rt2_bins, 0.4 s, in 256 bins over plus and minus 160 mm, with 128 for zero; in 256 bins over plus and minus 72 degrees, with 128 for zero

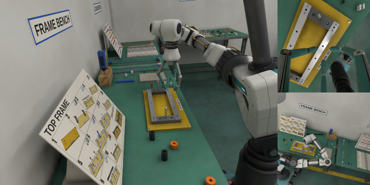R 382 -240 75, 0 1 -100, -99 -12 0, 41, tips 0 -28 200, 23 14 200, -23 13 200. Base. Camera 443 651 510, 11 -88 -46, -99 -9 -7

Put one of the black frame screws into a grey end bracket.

0 142 66 137 127 128 128 195 128 128 128 128 128 128 128 128 128 128 128 128
